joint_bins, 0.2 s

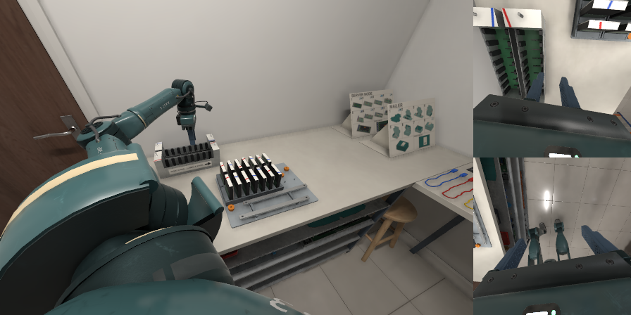R joints 114 37 -91 107 -67 97 -108, 397 -124 312, 0 0 -100, 0 -100 0, 110. L joints 126 101 -111 78 -99 104 -51, 280 669 196, 0 -1 -100, -46 -89 1, 32. Torso joints 394. Base. Head 54 36. Camera 81 71 538, 48 65 -59, 81 -59 0

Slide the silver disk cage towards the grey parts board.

128 128 128 128 128 128 128 255 121 127 120 109 130 110 143 74 128 128 128 128 128 128
